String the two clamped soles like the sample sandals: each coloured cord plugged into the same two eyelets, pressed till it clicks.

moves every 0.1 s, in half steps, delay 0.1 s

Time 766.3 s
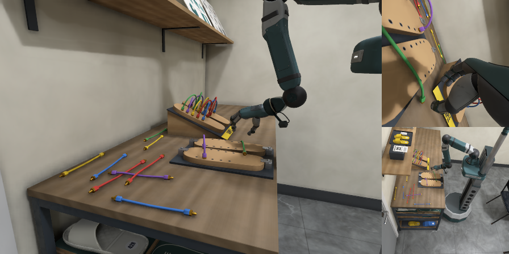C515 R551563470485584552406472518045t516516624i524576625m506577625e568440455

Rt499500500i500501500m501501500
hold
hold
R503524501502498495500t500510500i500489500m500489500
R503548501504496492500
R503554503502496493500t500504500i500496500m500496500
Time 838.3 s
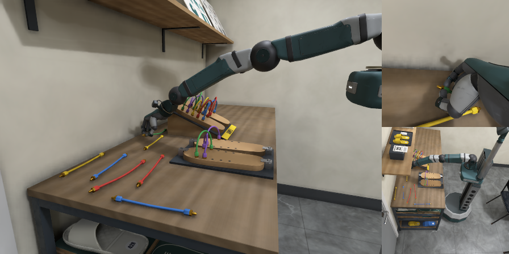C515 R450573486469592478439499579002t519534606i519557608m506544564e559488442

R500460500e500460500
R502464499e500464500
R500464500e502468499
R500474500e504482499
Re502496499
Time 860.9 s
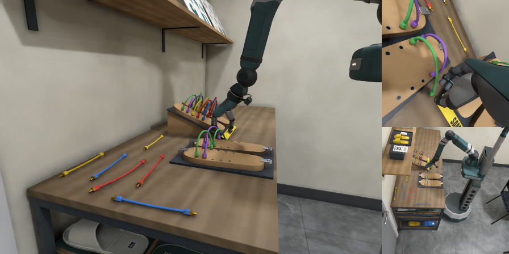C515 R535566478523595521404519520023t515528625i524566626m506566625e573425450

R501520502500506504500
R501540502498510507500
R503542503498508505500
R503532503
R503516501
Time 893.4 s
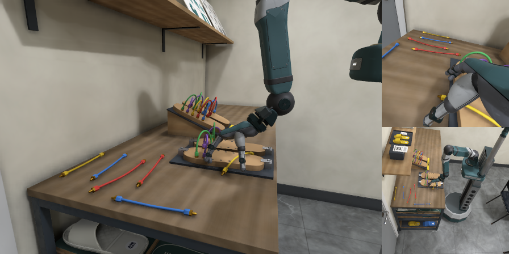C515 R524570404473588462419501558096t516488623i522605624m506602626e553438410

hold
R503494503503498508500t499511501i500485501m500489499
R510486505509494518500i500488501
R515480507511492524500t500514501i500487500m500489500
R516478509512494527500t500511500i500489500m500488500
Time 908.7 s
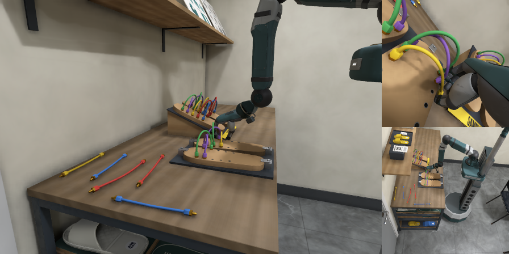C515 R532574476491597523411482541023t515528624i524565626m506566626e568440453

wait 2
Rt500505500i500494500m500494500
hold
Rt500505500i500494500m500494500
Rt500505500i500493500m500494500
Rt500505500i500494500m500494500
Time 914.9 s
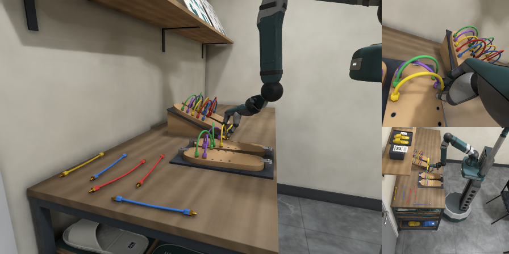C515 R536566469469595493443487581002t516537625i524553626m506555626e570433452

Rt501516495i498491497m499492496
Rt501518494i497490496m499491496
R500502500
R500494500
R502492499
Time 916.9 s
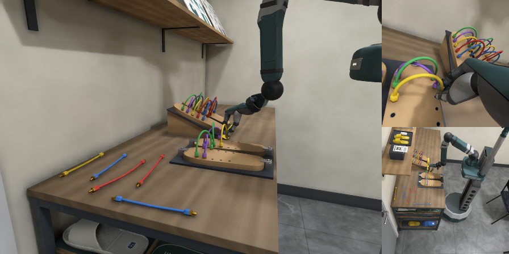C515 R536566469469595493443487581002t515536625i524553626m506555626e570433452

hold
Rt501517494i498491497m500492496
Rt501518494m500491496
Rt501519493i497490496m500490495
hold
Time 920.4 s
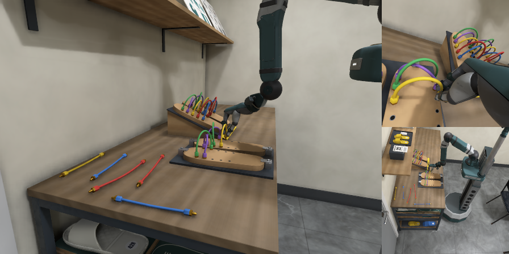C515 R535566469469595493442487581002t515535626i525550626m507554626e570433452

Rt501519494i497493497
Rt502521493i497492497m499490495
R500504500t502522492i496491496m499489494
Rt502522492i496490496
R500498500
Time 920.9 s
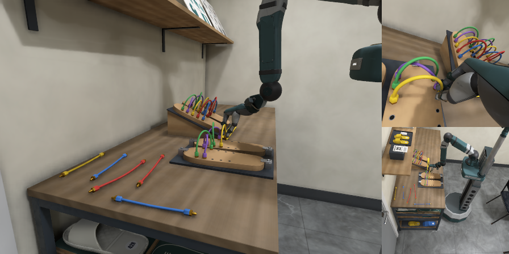C515 R535566469469595493442487581002t515536626i525551626m508554627e570433452

R500492500
R497492499t501519493i497490496m498489495
R496496495t501517495i498491497m498490496
R496504495
R497512499
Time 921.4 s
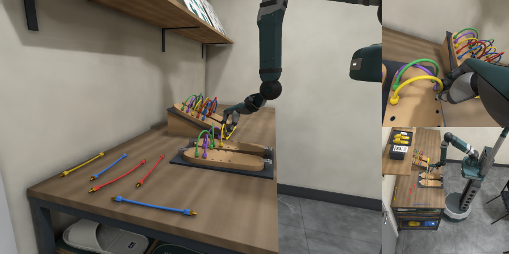C515 R534565469469595493442487581002t515536626i525551626m507554627e570431451

R500510500
Rt501519494m499490495
Rt501521493i496491497m499489495
Rt501523492i496491496m499489494
Rt502523492i496490496m498488494
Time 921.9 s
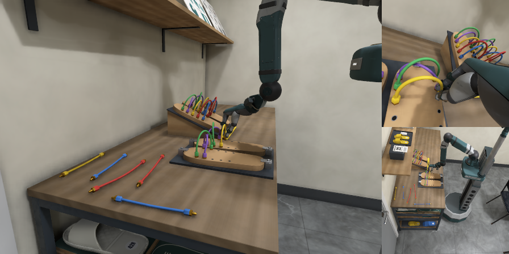C515 R534566469469595493442487581002t515535626i525550626m507554627e570433452

R500498500
R502492499
R509492497t501520493i497491496m499489494
R517496494t501518494i497492497m500491495
R513504495
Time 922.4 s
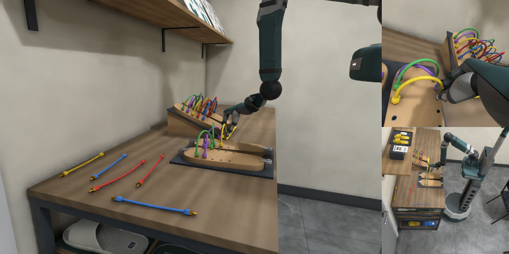C515 R536565468469595493442487581001t515536626i525550626m506554627e570431452

R506512500
hold
R500504500
Rt501520494i497491497m499490495
Rt501521493m499489495
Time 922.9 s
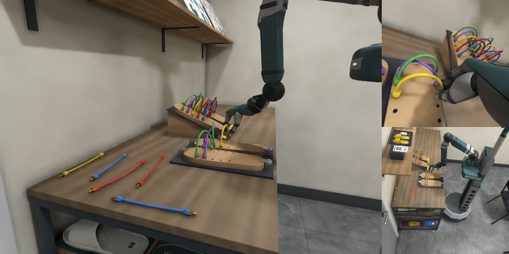C515 R537566468469595493443487581001t515535626i525550626m507554627e570433452

Rt502523492i496490496m499488494
hold
R500502500
R500496500
R497492499
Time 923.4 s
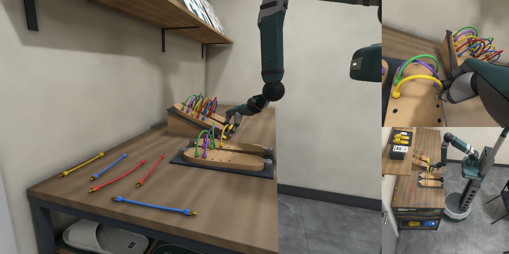C515 R537566468469595493443487581001t515535626i525549625m507554627e570433452

R490494497t501519494i497493497m498490495
R489500498500498500500
R491508499
R498510501
R502506499
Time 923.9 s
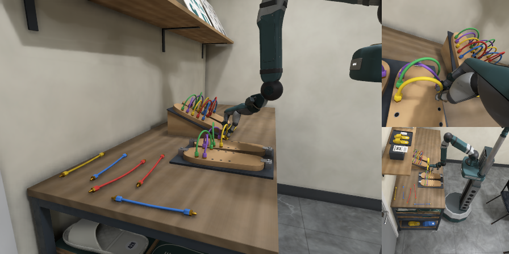C515 R535566467469595493442487580001t515534626i525548625m507553627e570432451

hold
R500502500t502521493m499490495
Rt502523492i497493497m499489494
Rt502524492i496492497
R498502501
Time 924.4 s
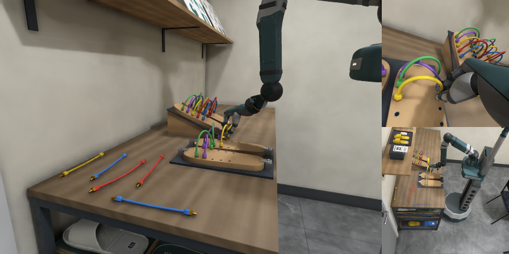C515 R535566468469595493442487580001t515534626i525548625m507553627e569433451

hold
R499504496m499488494
R500504496
R506504498
R507504502
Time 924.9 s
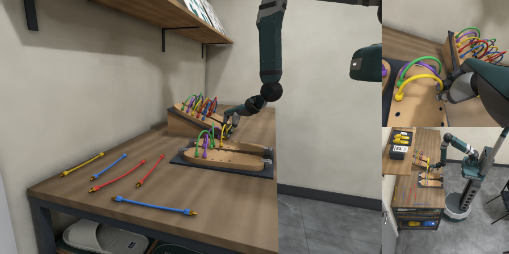C515 R535566467469595493442487580001t514535626i524549625m507554627e569433451

R503504503
R499504503
hold
R499504498
hold
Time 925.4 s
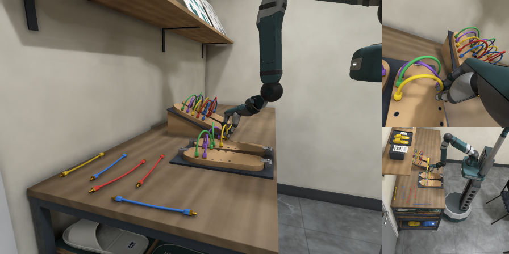C515 R535566468469595493442487580001t514535626i524549625m508554627e569433451

hold
hold
R506508504485522516500t503527490i497489495m498487493
R510514509471542530500t504532487i496487494m497484491
R511518507477534524500
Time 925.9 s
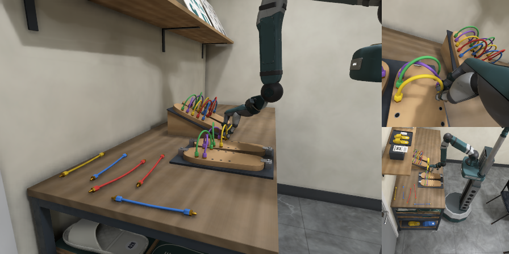C515 R535567468464593491447488584001t514535626i524549625m508554627e569434452

R505518502491514510500
R500518500
R496516501i495486494
R497514499
R500516494499498498500
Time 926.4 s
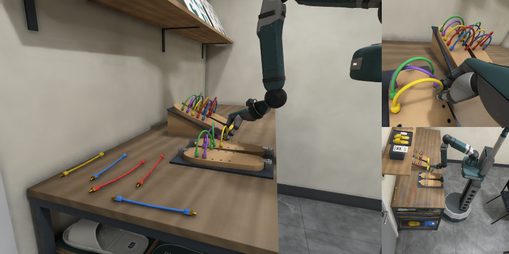C515 R536569469452587488461492592001t514536626i524550626m509554627e569439454

R500518496
R502516499499500498500
R502510499
R502502499
R500502500
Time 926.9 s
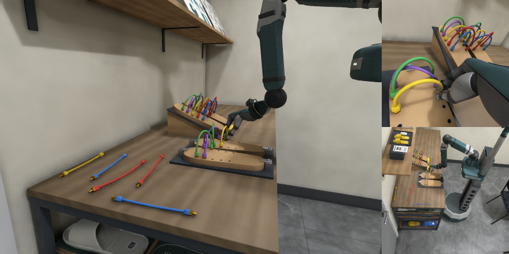C515 R536569469453587488461491592001t514536626i524550626m509554627e569439454

hold
hold
Rt504529489i497488495m496486493
Rt502516494i499497498m497494495
Rt501500498i501509501m500505498
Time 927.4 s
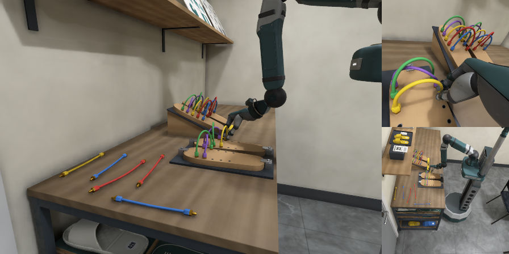C515 R536568468453588488461492592001t514536626i525550626m506555627e569438454

R500502500t501494499i499512500m501508499
Rt500493499i500513500m500508499
Ri500510499m499507500
Rt500498500i499505500m500502500
Ri499502500
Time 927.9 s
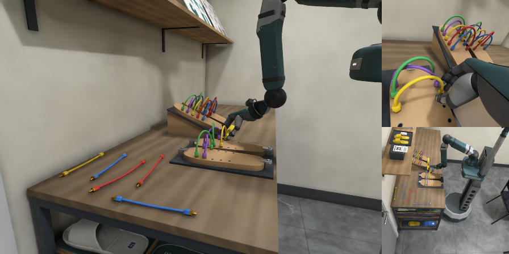C515 R536569468453588488461492592018t515530624i524564625m506564625e569439454

R503488501
R510468503500502500500m500499500
R512450504503500497500i500499500
R508444505507492491500i500498500
R500446506512484485500
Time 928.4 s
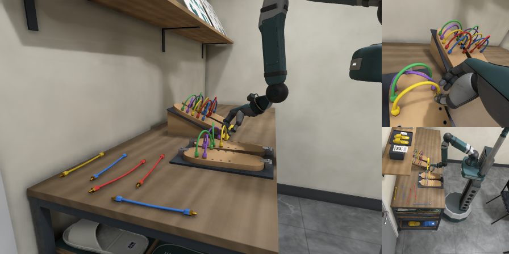C515 R537563469454588488461492592018t515530624i523564625m507563625e571432453

R496452506515480482500
R493456505516476479500
R493458505516476479500
R493468505512482485500
hold
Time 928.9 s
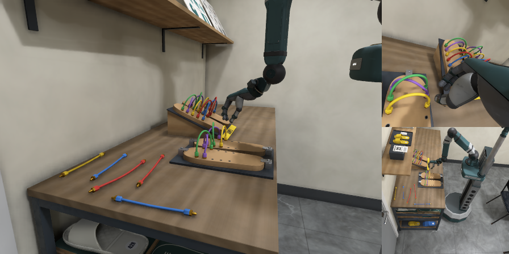C515 R537550471471595493443488581017t515530624i523563625m507563625e578416448

R498498501501498497500
hold
hold
Rt500499500i500502501m500499500
Rt500490502i500513503m499492494
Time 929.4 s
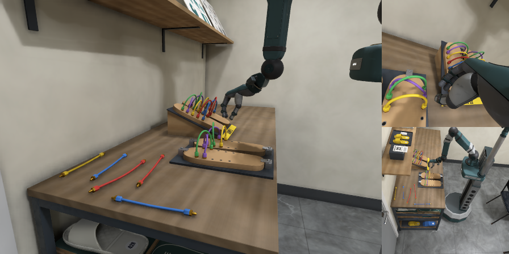C515 R537548471474596495440488579017t515530624i523563625m507563625e579414447

Rt500475502i498528502m498482476
Rt500464500i496536499m499482461
Rt500467497i493530496m500489462
Ri494517496m501498474
hold
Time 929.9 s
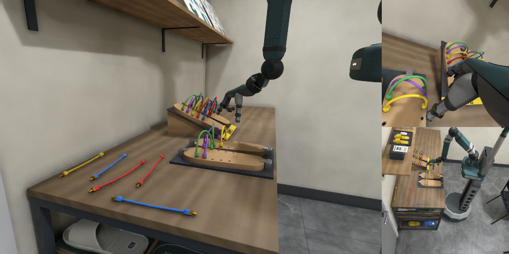C515 R537548471474596494440488579064t515494625i518602625m505543583e579414447

Ri498502499m501501494
hold
hold
R494498496500498500500t500502501i499498501
R463494475498492501500t500515501i499487501
R431490451496484501500t500516501i500488501
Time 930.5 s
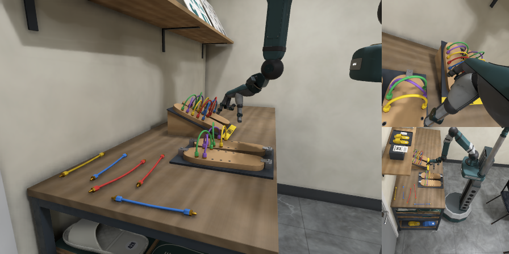C515 R536548470474596494439488578069t515489623i515603625m507544574e578414446

R415488438496480501500t500512500i500488496
R411486437496480501500t500507495i500490488
R411486437496482500500t501509489i501488483
R412488435496482500500t501511483i501490486
R412488435496484501500t501509486i502490493
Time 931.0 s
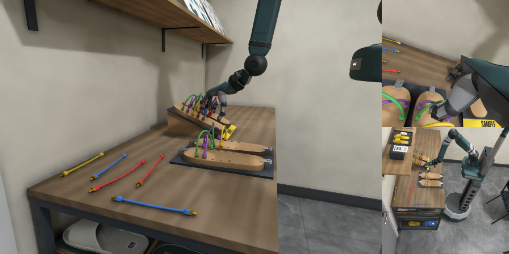C515 R513545455476596487427491567036t516510618i516580612m507544574e571414433

R412486435496484501500t500510491i501490498
R412486435496486500500t501510497i501495500
R410486435496486500500t500505499i500495500
R410486435496488501500i500497500
R412488436496488501500
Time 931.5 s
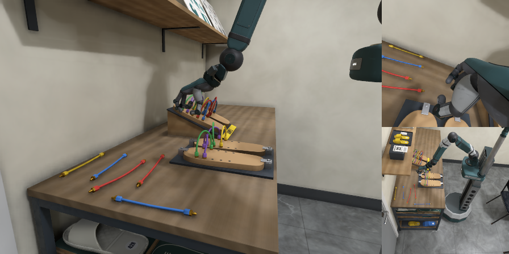C515 R489541438478596480418493557018t517523606i517569608m507544574e565417423

R412486436496490500500t500501500
R412486436496490500500t501504500
R412486436496490500500t500501500i500498500
R412488436496490500500t501504499i501495498m500500498
R412486436496492501500t500501500i500498500m499500500
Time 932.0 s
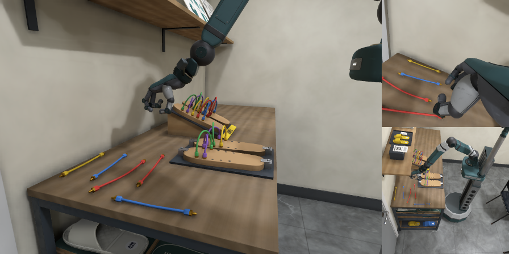C515 R466538421482595475413496549015t517525606i517566608m507544574e559425415

R412486436496492501500t500502500i500502500
R413488438496492500500m500500501
R412488436497494499500
R413488438496494500500
R416486441496494501500
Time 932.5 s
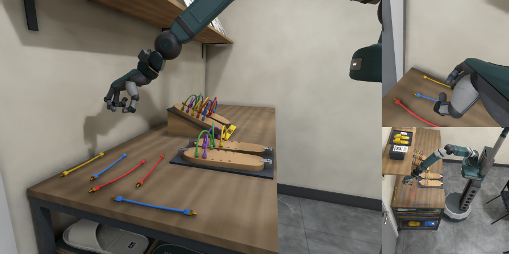C515 R442535404485594471410499543013t517527606i517567607m506544574e552442407

R448490464
R482496487
hold
R501500502
R498500501500500500500
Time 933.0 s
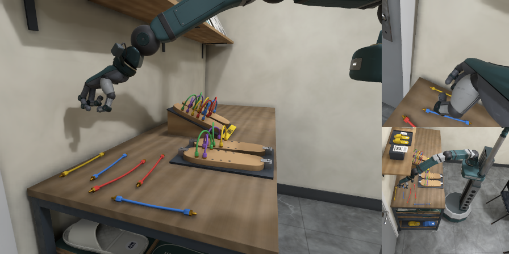C515 R434533398485594469409499541013t517527606i517567607m506544574e550450405

hold
hold
R501500502
R501506502
R500518500e500516500
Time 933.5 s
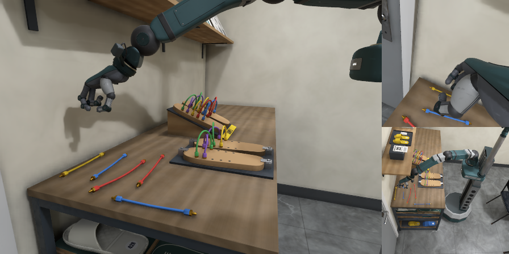C515 R433533398485594469409499541013t517527606i517567607m506544574e550451405

R500532500e500530500
R500542500e500540500
R500542500e500542500
R500546500e501546497
R500544500e500544500
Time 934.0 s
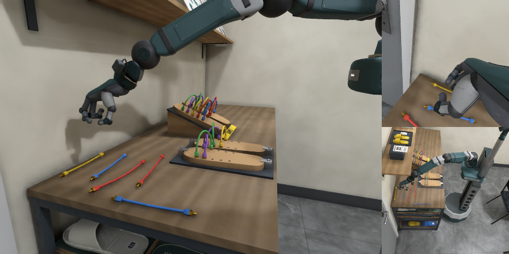C515 R433545398485594469409499541013t517527606i517567607m506544574e550461405

R500538500e500538500
R503534501e500534500
R503542501e500540500
R500540500e500542500
R498542501e500544500
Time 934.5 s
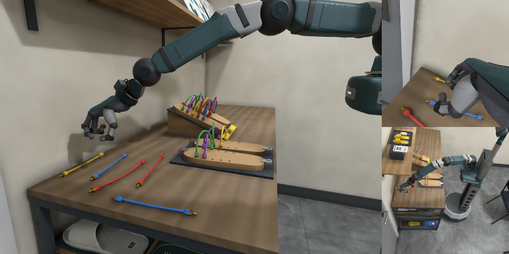C515 R434555398485594469409499541013t517527606i517567607m506544574e550470406

R500538500e500540500
R500540500e500540500
R500536500e500536500
R500534500e500534500
R502534499e500534500
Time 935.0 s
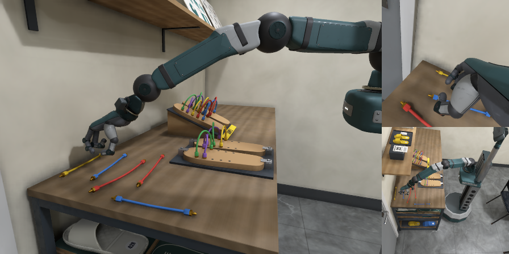C515 R433566398485594469409499541013t517527606i517567607m506544574e550482405

R502538499e500538500
R500534500e500538500
R498524501e502530499
R501510502
hold
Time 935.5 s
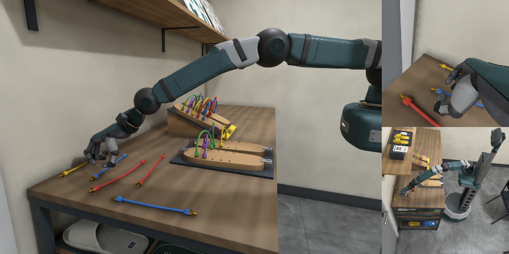C515 R433573398485594469409499541013t517527606i517567607m506544574e550490405

R500500500
R500504500
hold
R500502500
R488518496
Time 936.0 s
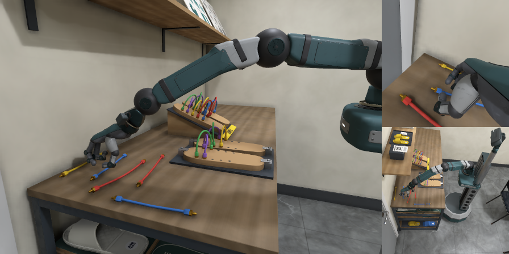C515 R433573398485594469409499541013t517527606i517567607m506544574e550490405

R476540492
R480548492
R492538496
R498518501
hold
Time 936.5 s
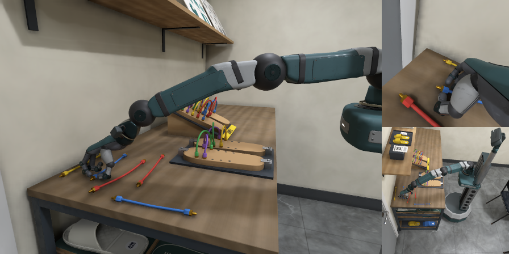C515 R430582397485594469409499541013t517527606i517567607m506544574e549505405

R500502500
hold
Rt500503500i500497500
Rt500504500i500495500
hold
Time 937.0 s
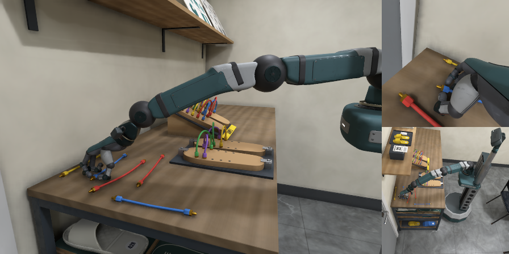C515 R430582397485594469409499541010t517529606i518565607m506544574e549506405

Ri500495500
Rt500502500i500495500
hold
Rt500502500i500495500
Rt500503500i500495500
